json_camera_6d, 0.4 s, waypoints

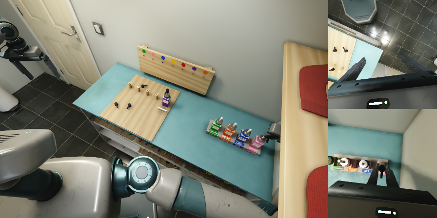R 568 145 789, 16 23 96, 88 41 -24, 23. L -658 -179 803, -4 57 82, -99 7 -9, 128. Base. Camera 894, 4 -56 -82
{"right": {"position": [0.568, 0.145, 0.789], "rotation": [0.447, -0.884, 0.138, 0.881, 0.408, -0.242], "gripper": 0.023}, "left": {"position": [-0.658, -0.179, 0.803], "rotation": [0.108, 0.821, -0.560, -0.993, 0.066, -0.094], "gripper": 0.128}, "base": [0.000, 0.000, 0.000]}

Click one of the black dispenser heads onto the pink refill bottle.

{"right": {"position": [0.568, 0.144, 0.796], "rotation": [0.462, -0.877, 0.128, 0.872, 0.423, -0.246], "gripper": 0.000}, "left": {"position": [-0.658, -0.179, 0.803], "rotation": [0.108, 0.822, -0.559, -0.993, 0.067, -0.093], "gripper": 0.128}, "base": [0.000, 0.000, 0.000]}
